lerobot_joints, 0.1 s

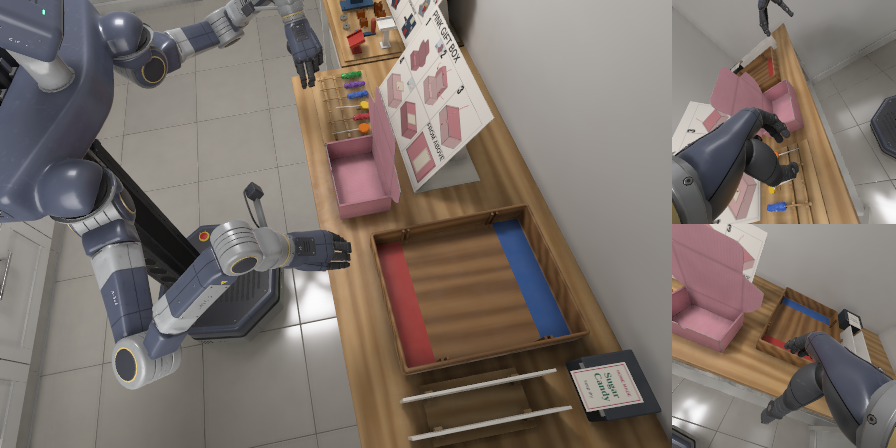R joints 66 75 -55 101 78 -87 26, 497 -281 1052, -2 26 -97, 100 8 0, 96, tips 15 -12 123, 21 106 124, 4 106 125, -13 107 122, -28 104 102. L joints 52 75 -48 88 95 -101 -36, 476 231 1053, 0 0 -100, -34 94 0, 40, tips 15 -19 124, 24 -75 125, 6 -74 126, -10 -40 66, -21 -39 60. Torso joints 536. Base. Camera 562 -619 1798, -3 47 -88, 100 -5 -5
{"right_j1.pos": 66.5, "right_j2.pos": 75.2, "right_j3.pos": -55.0, "right_j4.pos": 100.6, "right_j5.pos": 77.8, "right_j6.pos": -86.7, "right_j7.pos": 26.0, "right_grip.pos": 100, "right_thumb_x.pos": 15.0, "right_thumb_y.pos": -12.1, "right_thumb_z.pos": 123.1, "right_index_x.pos": 21.1, "right_index_y.pos": 105.7, "right_index_z.pos": 124.2, "right_middle_x.pos": 4.0, "right_middle_y.pos": 106.3, "right_middle_z.pos": 125.3, "right_ring_x.pos": -12.5, "right_ring_y.pos": 106.7, "right_ring_z.pos": 121.6, "right_little_x.pos": -28.1, "right_little_y.pos": 104.4, "right_little_z.pos": 102.2, "left_j1.pos": 52.2, "left_j2.pos": 75.0, "left_j3.pos": -48.4, "left_j4.pos": 87.8, "left_j5.pos": 95.3, "left_j6.pos": -101.1, "left_j7.pos": -36.0, "left_grip.pos": 42, "left_thumb_x.pos": 15.3, "left_thumb_y.pos": -19.0, "left_thumb_z.pos": 124.2, "left_index_x.pos": 23.8, "left_index_y.pos": -74.6, "left_index_z.pos": 125.1, "left_middle_x.pos": 6.2, "left_middle_y.pos": -74.3, "left_middle_z.pos": 125.5, "left_ring_x.pos": -9.8, "left_ring_y.pos": -40.1, "left_ring_z.pos": 65.9, "left_little_x.pos": -20.8, "left_little_y.pos": -39.2, "left_little_z.pos": 59.6, "t1.pos": 536.5, "forward.pos": 0.0, "left.pos": 0.0, "turn_left.pos": 0.0}

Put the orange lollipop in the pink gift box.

{"right_j1.pos": 67.2, "right_j2.pos": 75.2, "right_j3.pos": -54.6, "right_j4.pos": 101.7, "right_j5.pos": 78.2, "right_j6.pos": -87.2, "right_j7.pos": 26.3, "right_grip.pos": 100, "right_thumb_x.pos": 14.9, "right_thumb_y.pos": -12.0, "right_thumb_z.pos": 123.1, "right_index_x.pos": 21.1, "right_index_y.pos": 105.6, "right_index_z.pos": 124.3, "right_middle_x.pos": 3.9, "right_middle_y.pos": 106.3, "right_middle_z.pos": 125.3, "right_ring_x.pos": -12.6, "right_ring_y.pos": 106.7, "right_ring_z.pos": 121.6, "right_little_x.pos": -28.2, "right_little_y.pos": 104.3, "right_little_z.pos": 102.2, "left_j1.pos": 52.9, "left_j2.pos": 74.9, "left_j3.pos": -48.0, "left_j4.pos": 89.1, "left_j5.pos": 95.7, "left_j6.pos": -101.3, "left_j7.pos": -35.3, "left_grip.pos": 42, "left_thumb_x.pos": 15.4, "left_thumb_y.pos": -18.8, "left_thumb_z.pos": 124.2, "left_index_x.pos": 23.8, "left_index_y.pos": -74.8, "left_index_z.pos": 125.2, "left_middle_x.pos": 6.1, "left_middle_y.pos": -74.7, "left_middle_z.pos": 124.8, "left_ring_x.pos": -9.7, "left_ring_y.pos": -40.3, "left_ring_z.pos": 66.1, "left_little_x.pos": -21.3, "left_little_y.pos": -39.2, "left_little_z.pos": 59.6, "t1.pos": 536.5, "forward.pos": 29.3, "left.pos": -0.1, "turn_left.pos": 2.6}
